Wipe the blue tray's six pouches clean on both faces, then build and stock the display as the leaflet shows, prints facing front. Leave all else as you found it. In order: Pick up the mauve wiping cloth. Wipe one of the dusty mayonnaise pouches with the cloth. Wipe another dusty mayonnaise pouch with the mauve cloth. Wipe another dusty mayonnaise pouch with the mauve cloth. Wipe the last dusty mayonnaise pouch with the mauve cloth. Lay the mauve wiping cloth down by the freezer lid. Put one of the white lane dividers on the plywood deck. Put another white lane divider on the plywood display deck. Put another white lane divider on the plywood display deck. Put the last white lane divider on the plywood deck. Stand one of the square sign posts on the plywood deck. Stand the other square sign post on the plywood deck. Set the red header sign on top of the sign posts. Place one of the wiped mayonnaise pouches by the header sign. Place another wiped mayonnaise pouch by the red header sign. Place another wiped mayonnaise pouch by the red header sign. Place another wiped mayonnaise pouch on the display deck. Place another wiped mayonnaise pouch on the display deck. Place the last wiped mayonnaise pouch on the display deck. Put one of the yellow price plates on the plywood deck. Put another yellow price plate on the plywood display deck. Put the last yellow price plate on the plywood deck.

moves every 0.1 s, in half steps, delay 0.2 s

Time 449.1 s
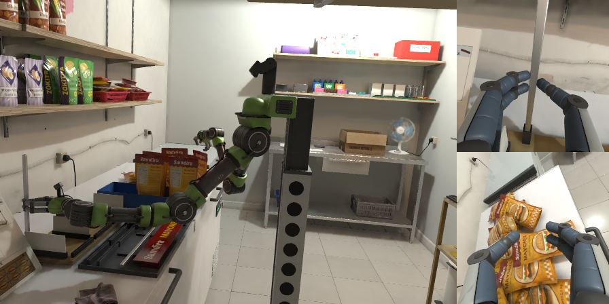C510 R465594836484563576589542483042t500470646i512529647m488529647e521632744 L330611562400500503503499600012t500516644i512486646m488486646e466612575

Lt500504500
Lt500503501
hold
hold
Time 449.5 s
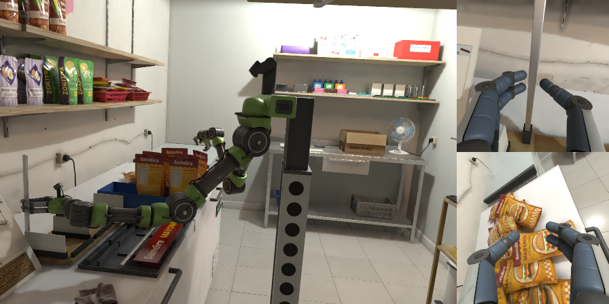C510 R465594836484563576589542483042t500470646i512529647m488529647e521632744 L330611562400500503503499600022t500520645i512481646m488481646e466612575

Lm500499500
hold
hold
hold
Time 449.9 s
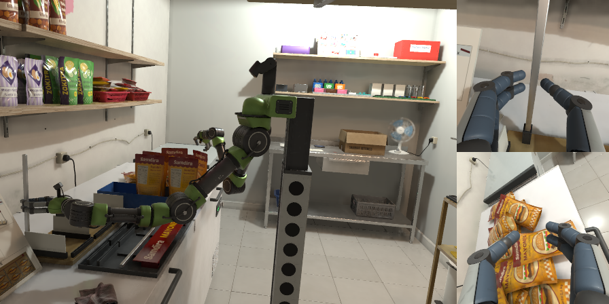C510 R465594836484563576589542483042t500470646i512529647m488529647e521632744 L330611562400500503503499600024t500521645i512480646m488480646e466612575

hold
hold
L527494496
L555490493501500498500
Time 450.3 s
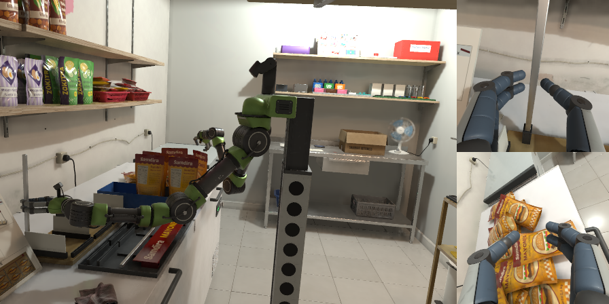C510 R465594836484563576589542483042t500470646i512529647m488529647e521632744 L330611562400500503503499600024t500521645i512480646m488480646e466612575

L592486493504496495500
L615482496509490489500
L621482507518480478500
L615482517525468466500
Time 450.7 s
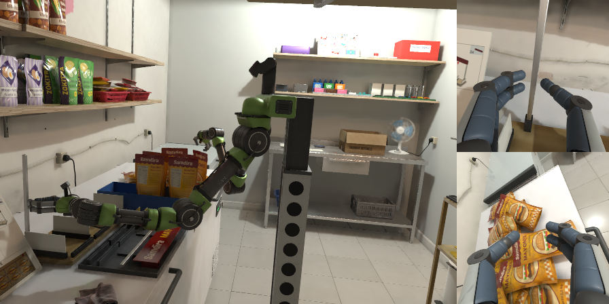C510 R465594836484563576589542483042t500470646i512529647m488529647e521632744 L342610560400503501501498600024t500521645i512480646m488480646e476622577

L605484524533462457500
L595482526535458454500
L589484527538456454500
L588486526538454454500
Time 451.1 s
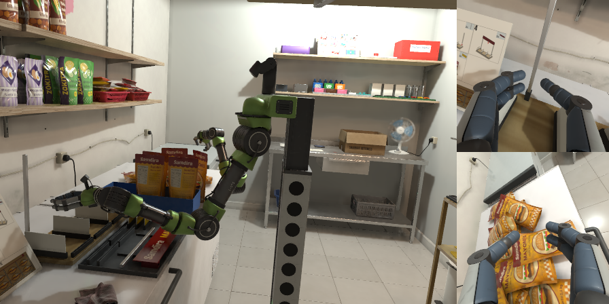C510 R465594836484563576589542483042t500470646i512529647m488529647e521632744 L360608563405526485480484597024t500521645i512480646m488480646e490632584

L588490526539454452500
L588492526538454451500
L591502525538454451500
L591510525538454451500t500497500i500503500m500503500
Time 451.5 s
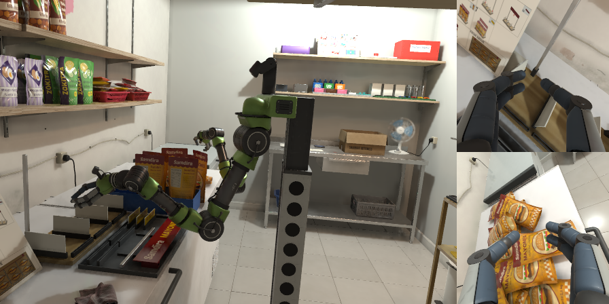C510 R465594836484563576589542483042t500470646i512529647m488529647e521632744 L375607568422555471451474583024t500521645i512480646m488480646e492633589

L593522525538454451500t500496499m500502500
L595532526538456451500t500498500
L598544526536456450500t500496498i500503499m500503499
L599552527536456450500t500491497i500506498m500507498
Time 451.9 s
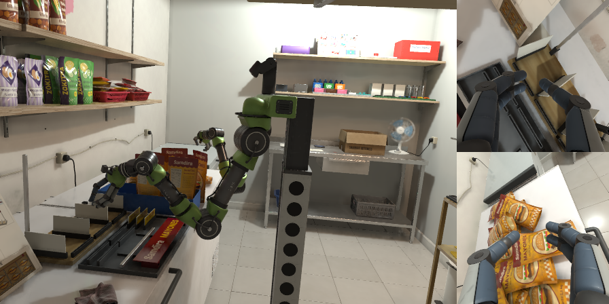C510 R465594836484563576589542483042t500470646i512529647m488529647e521632744 L391611572449580469425476562019t500518645i512482646m488482646e490633592

L602560527536456450500t500499500i500501500m500501500
L602568527538454451500t500498500i500502500m500502500
L602572527538456451500t500505502i500497501m500497501
L599576525537458452500i500498501m500498501
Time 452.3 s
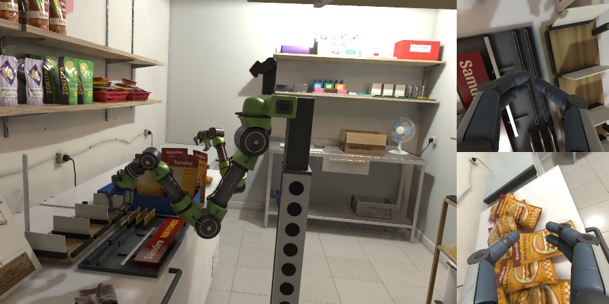C510 R465594836484563576589542483042t500470646i512529647m488529647e521632744 L408621577481596479407490536012t500514644i512485646m488485645e491633593

L584578520529464459500
L565576515523472469500
L539570509514484480500
L520560504
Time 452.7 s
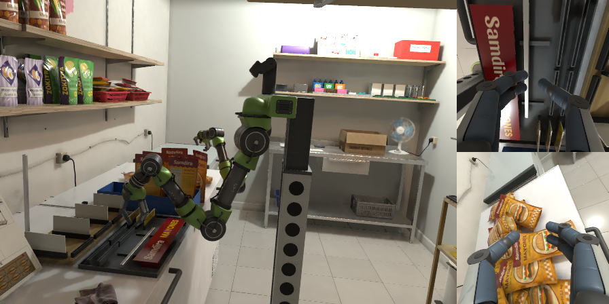C510 R465594836484563576589542483042t500470646i512529647m488529647e521632744 L423634581508600495402509515017t500517645i512483647m488483646e497636594

L507538501
L504520498
hold
hold
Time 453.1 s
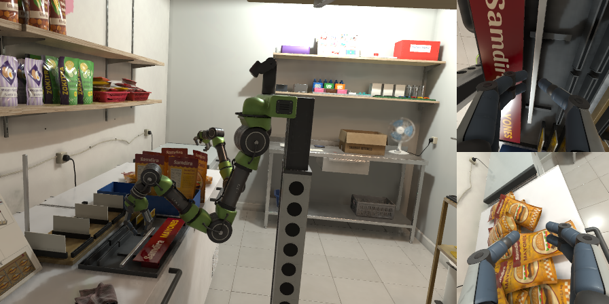C510 R465594836484563576589542483042t500470646i512529647m488529647e521632744 L425642582513599499402513512017t500518645i512483647m488483646e502637595

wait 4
L501500498
hold
hold
L500522497
L500544497
L500558497500498500500
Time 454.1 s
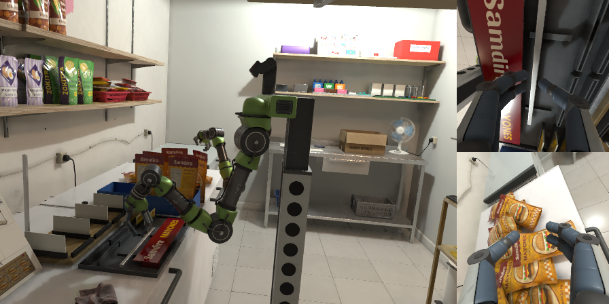C510 R465594836484563576589542483042t500470646i512529647m488529647e521632744 L425643581512599498402513513017t500518645i512483647m488483646e503638595

L501558498
L501540498
L501522498
hold
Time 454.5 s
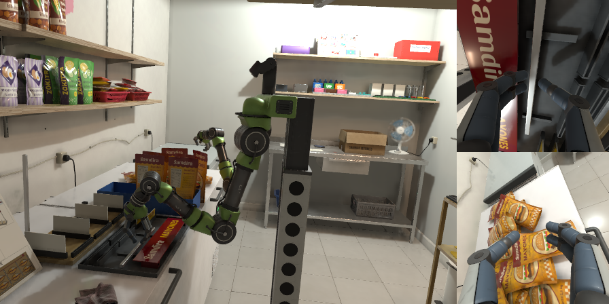C510 R465594836484563576589542483042t500470646i512529647m488529647e521632744 L425651581513599499402513512017t500518645i512483647m488483646e507639596

Lt500497500i500504500m500504500
Lt500496500i500505500
Lt500496500i500505500m500505500
Lt500496500i500505500m500505500
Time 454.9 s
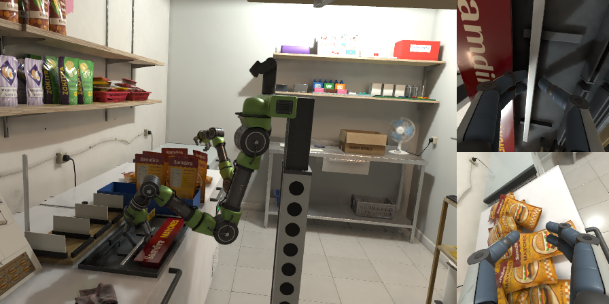C510 R465594836484563576589542483042t500470646i512529647m488529647e521632744 L425653581513599498402513512015t500516645i512485647m488485647e508639596

Lt500501500i500501500m500505500
Lt500496499i500503499m500503499
Lt500488495i500509496m500508496
Lt500479490i500515493m500513493
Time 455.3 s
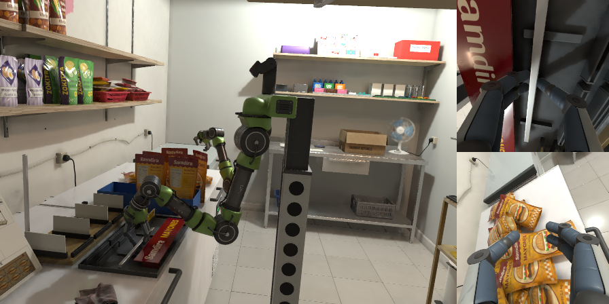C510 R465594836484563576589542483042t500470646i512529647m488529647e521632744 L425653581513599498401513512010t500515646i512488647m488489647e508639596

Lt500479488i500516492m500515492
Li500517493m500516493
Lt500480490i500517492
Lt500481491
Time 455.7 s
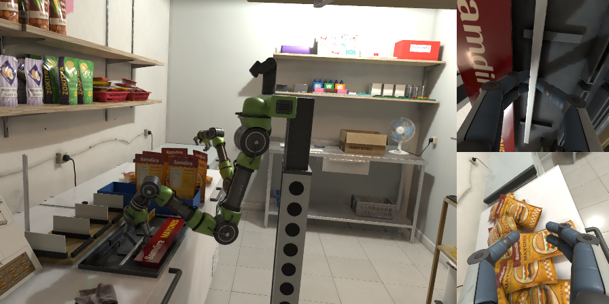C510 R465594836484563576589542483042t500470646i512529647m488529647e521632744 L425653581513599498401513512006t500512644i512489646m488489646e508639596

hold
hold
L503470500
L503440500
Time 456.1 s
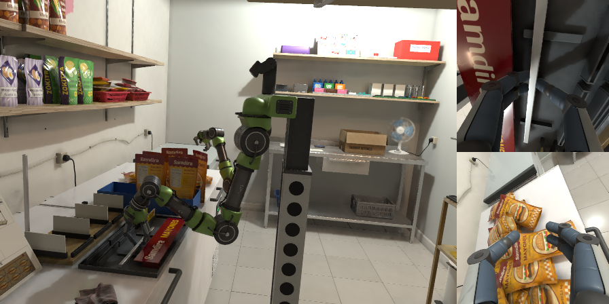C510 R465594836484563576589542483042t500470646i512529647m488529647e521632744 L425653581513599498402513512006t500512644i512489646m488489646e508639596

L501400498
L500376500500500503500
L496362505498504506500
L489358514494508508500
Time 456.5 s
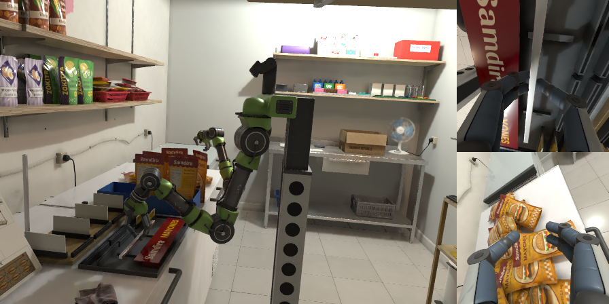C510 R465594836484563576589542483042t500470646i512529647m488529647e521632744 L425640581512599498401512512006t500512644i512489646m488489646e501637594

L472366531486518517500
L456378550477526528500
L441396565471536538500
L431410578465540546500
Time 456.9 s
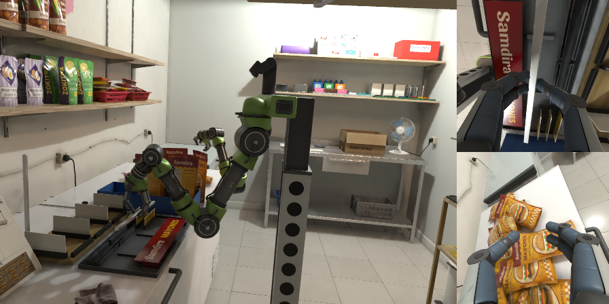C510 R465594836484563576589542483042t500470646i512529647m488529647e521632744 L421617585502600491402504519006t500512644i512489646m488489646e486631594

L424420583464544550500
L423428584462546552500
L421430583462546552500
L423430581461546553500
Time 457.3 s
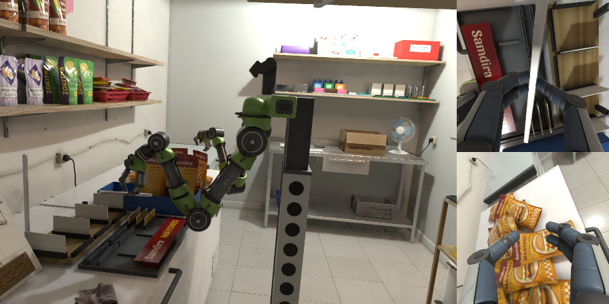C510 R465594836484563576589542483042t500470646i512529647m488529647e521632744 L406602600467590472413483547006t500512644i512489646m488489646e482629603

L421432583461546553500
L420436584462546552500
L415446588462546552500
L409456591462544549500
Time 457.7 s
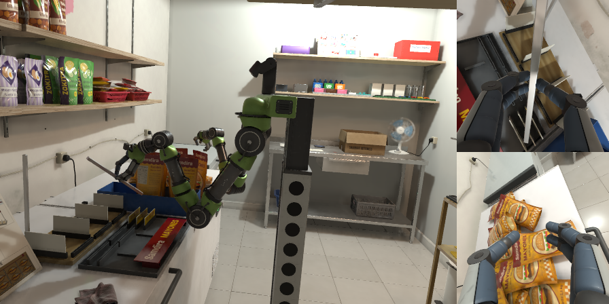C510 R465594836484563576589542483042t500470646i512529647m488529647e521632744 L393591612439572467433475570006t500512644i512489646m488489646e483629610

L407468594465542549500
L406480596467540546500
L404492597470538543500
L401502598471536538500
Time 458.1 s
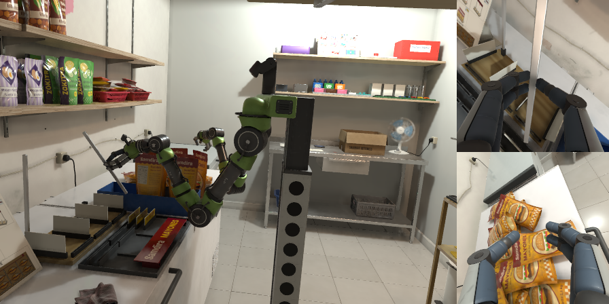C510 R465594836484563576589542483042t500470646i512529647m488529647e521632744 L377584629415545473459477588006t500512644i512489646m488489646e485630613

L400508596472534537500m500517492
L400512596474534535500
L400516596475534536500
L404520592476532535500
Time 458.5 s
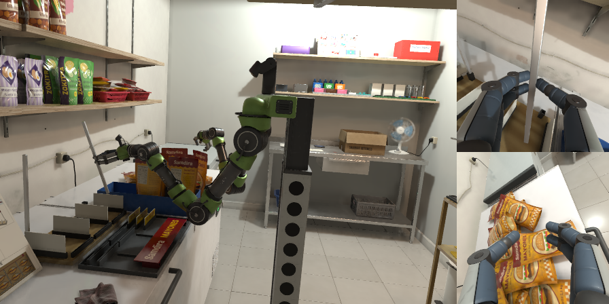C510 R465594836484563576589542483042t500470646i512529647m488529647e521632744 L358584648403519487485488598006t500512644i512489646m488489646e482627616

L418532578480528530500
L436546559484522523500
L461558535
L481560513495506506500t500482492i500518492
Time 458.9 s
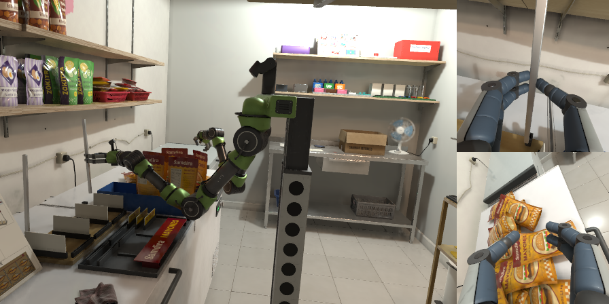C510 R465594836484563576589542483042t500470646i512529647m488529647e521632744 L345588661400503500500497600006t500512644i512489646m488489646e476623618

L494542501
hold
L503506497500502500500
hold
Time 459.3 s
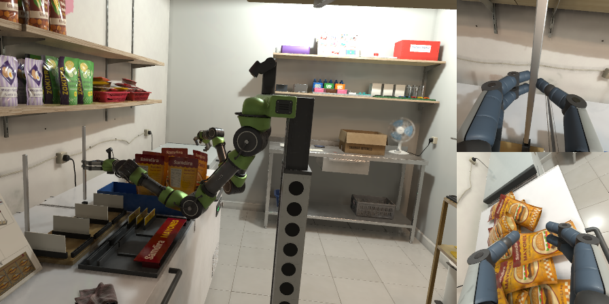C510 R465594836484563576589542483042t500470646i512529647m488529647e521632744 L342596663400500502502500600006t500512644i512489646m488489646e476623618

hold
hold
L501506498
L503516500
L503522500
